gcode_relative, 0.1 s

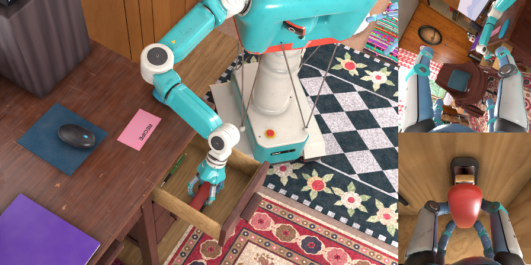R 579 -452 42, 30 -30 -91, 95 5 30, 45, tips 0 -25 123, 24 0 123, 0 33 123, -33 0 123. L 374 96 415, 35 -93 -7, -91 -32 -27, 126, tips 0 73 123, 73 0 123, 0 -73 123, -73 0 123. Camera 1154 -635 1332, -52 14 -84, 21 98 3

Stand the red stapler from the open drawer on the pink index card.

T1 G91 G1 X0.0 Y0.0 Z0.0 A0.0 B0.0 C0.0 S44.1
T1 M100 (thumb) 0.0 -2.8 0.3
T1 M100 (index) -2.3 0.0 0.4
